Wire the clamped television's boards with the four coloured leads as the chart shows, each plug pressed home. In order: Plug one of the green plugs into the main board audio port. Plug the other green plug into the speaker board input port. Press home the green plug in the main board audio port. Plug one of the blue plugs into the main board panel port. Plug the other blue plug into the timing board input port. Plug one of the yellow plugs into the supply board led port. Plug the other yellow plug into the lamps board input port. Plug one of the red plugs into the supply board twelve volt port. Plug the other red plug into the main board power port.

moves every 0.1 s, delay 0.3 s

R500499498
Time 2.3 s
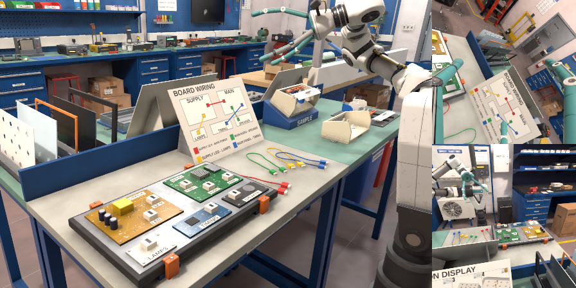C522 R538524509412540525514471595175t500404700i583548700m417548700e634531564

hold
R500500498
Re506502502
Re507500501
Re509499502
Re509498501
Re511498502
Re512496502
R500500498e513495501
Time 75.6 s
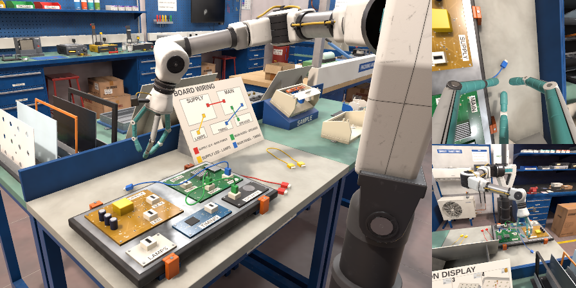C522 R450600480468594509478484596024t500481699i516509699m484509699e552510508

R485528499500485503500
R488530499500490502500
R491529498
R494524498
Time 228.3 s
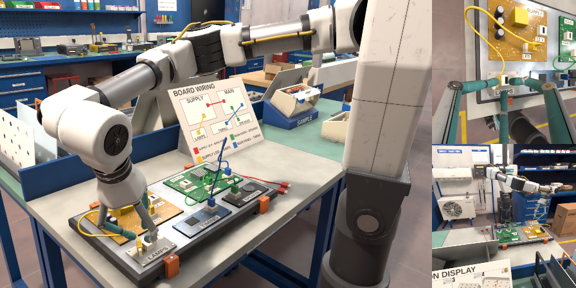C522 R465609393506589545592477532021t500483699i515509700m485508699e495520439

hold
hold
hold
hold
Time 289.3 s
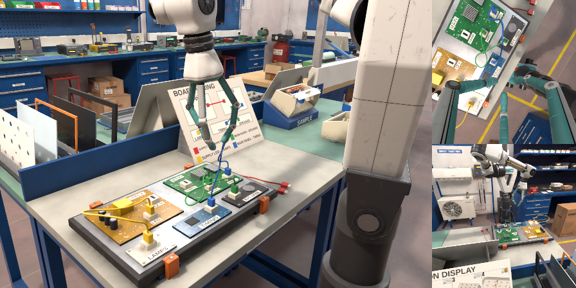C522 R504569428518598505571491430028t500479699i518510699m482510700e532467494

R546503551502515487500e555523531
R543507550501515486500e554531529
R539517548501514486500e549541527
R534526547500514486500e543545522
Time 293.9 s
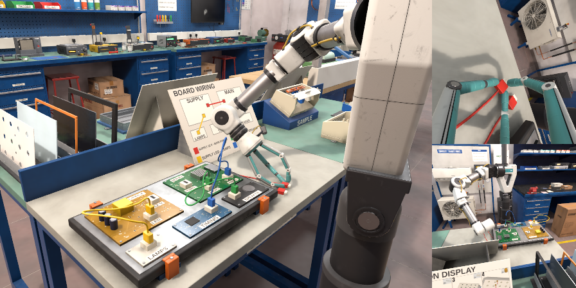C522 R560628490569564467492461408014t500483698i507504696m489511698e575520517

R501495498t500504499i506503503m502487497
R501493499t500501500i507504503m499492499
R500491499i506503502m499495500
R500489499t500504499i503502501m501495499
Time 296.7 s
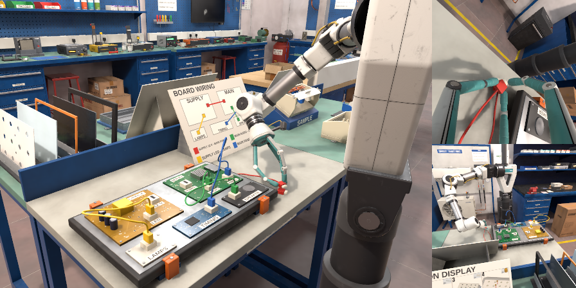C522 R556623482533565431434464434021t500481699i513507698m485509699e598517518

Rt500502500i503502501m503494499
Rm502494499
hold
hold
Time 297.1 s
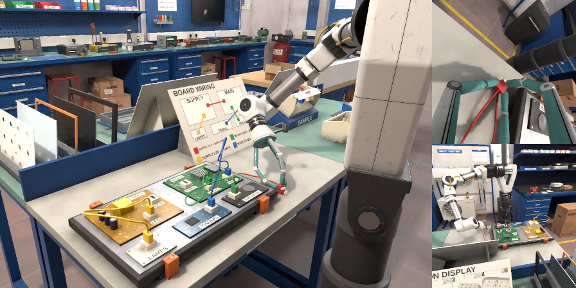C522 R555625481529565429430464438017t500482699i509505697m486510699e600517518

R501500499t500503499i501500500
R501501499t500502499i502501501m502496499
R501502499
R501502499t500504499i499500500m503494498
hold
Rt500505499i497498499m504492498
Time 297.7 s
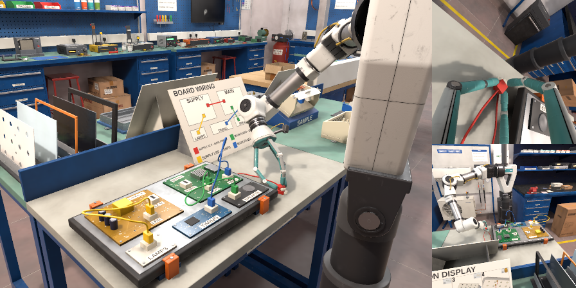C522 R555625481529565429430464438020t500482699i512507698m486509699e599518518

R500500498501500500500t500505499i497498499
Rt500506499i497498499m505491498
Rt500505499m504491498
Rt500504499i501500500m502492499
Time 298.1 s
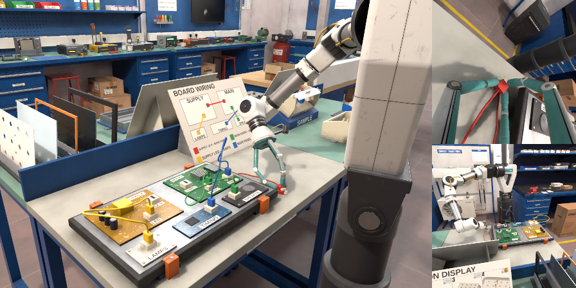C522 R555626482529565429430464438018t500482699i511506698m487510699e599518518

R501498499t500502499i504502501m500495499
R501495499t500501500m500496500
R501492498i504502501m500496500
R500490498t500504499i499500500m503494499
R500491498i499500500
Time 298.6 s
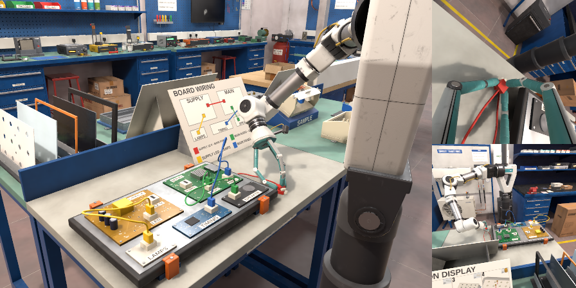C522 R555626481529565430430464438018t500482699i510506697m487510699e599518518

Rt500505499i498499500
hold
Rt500504499
Rt500503499i501501500m503496498
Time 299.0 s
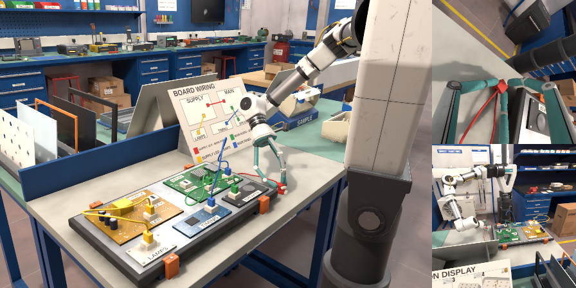C522 R555624481529565430430464438020t500481699i512507698m485509700e600517518

Rt500502500i502501501m502496499
R501498499t500504499i501500500m504496498
R501496499t500508498i494496498m510492497
R501494499t500513495i488493495m515489494
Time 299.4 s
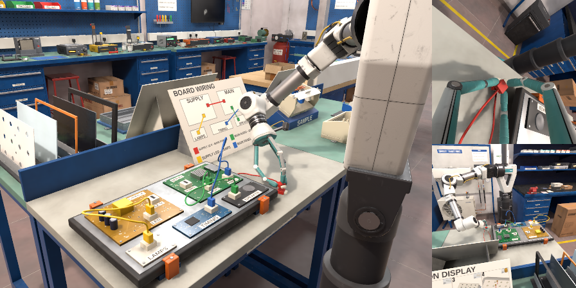C522 R555623481529565430430464438020t500481699i512507698m485509700e601517518

R500493498t500514495i488493495m516487493
R500492498t500515495i492495497m514485493
R500492498t500517495i491495497m517481491
R501491499t500520493i489494495m521478488
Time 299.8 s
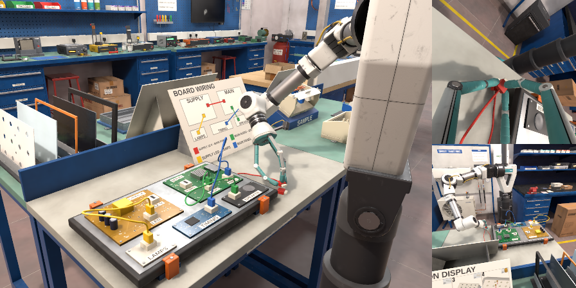C522 R555622482529565430430464438012t500483698i504502695m488511699e601516518

Rt500521492i487493494m523476487
Ri488493494
Rt500521493i489494495m522475487
hold
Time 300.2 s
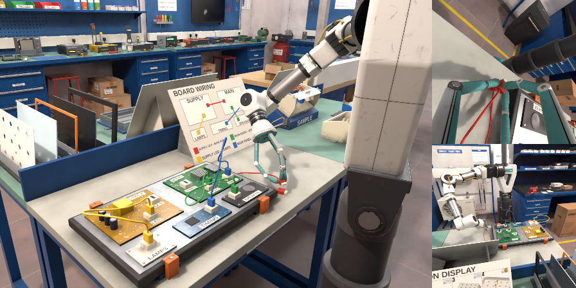C522 R555620481529565430430464438010t500484698i503501695m488511699e602516518

hold
R500496498501499500500
R500493497m522474487
R501487496503498501500
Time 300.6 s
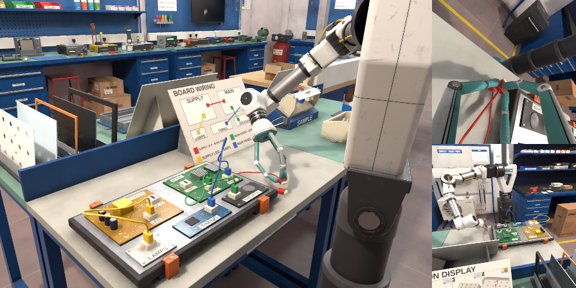C522 R555620482529565430430464438010t500484698i502501694m488510699e603515518

R501482496505497502500m522473487
R502475495508495504500
R502469493509494504500i491495496m522473486
R502462491511492505500
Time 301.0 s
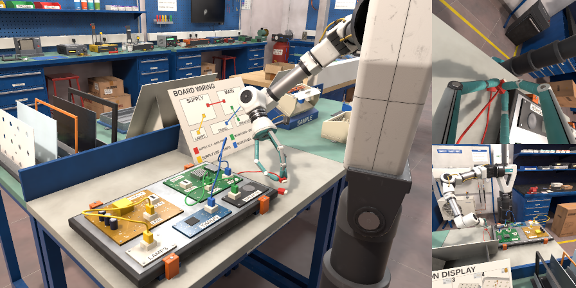C522 R555618481530567432431465436009t500484698i502501694m487509699e603515518

R502456489513491506500
R503449488515490508500t500522492i492496497m522472486
R504443487516489509500t500525490i489495495m526470483
R505436486517487511500t500528489i485493493m529468481
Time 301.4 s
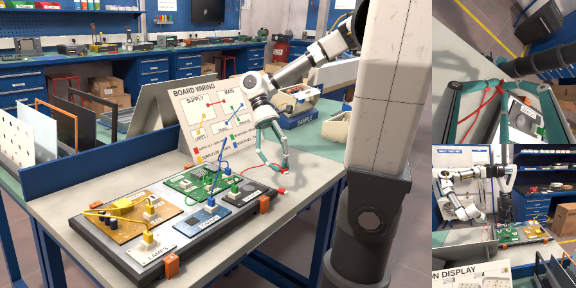C522 R556608480531575441438469428009t500484699i501501694m487509699e610510517

R505431485519486512500t500531487i483491491m533467478
R506428484519486514500m533466478e534495484
R507427484519486515500t500529488i484492492m532466478e531499484
R507427485518485516500e527501486
